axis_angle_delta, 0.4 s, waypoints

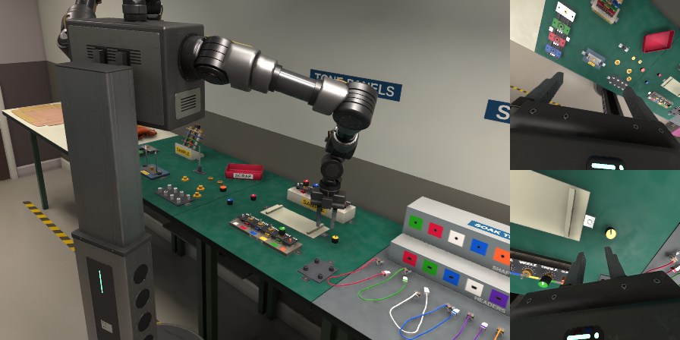R 330 -521 75, 0 1 -100, 22 -97 -1, 36. L 564 386 521, 0 0 -100, 0 -100 0, 110. Base. Camera -902 -885 778, 82 43 -38, 47 -88 3

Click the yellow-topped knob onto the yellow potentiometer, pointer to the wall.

right position: 2.4 -3.3 -2.5; rotation: -0.03 -0.02 1.00 15.1
left position: 0.0 0.0 0.0
base: 0.0 0.0 0.0
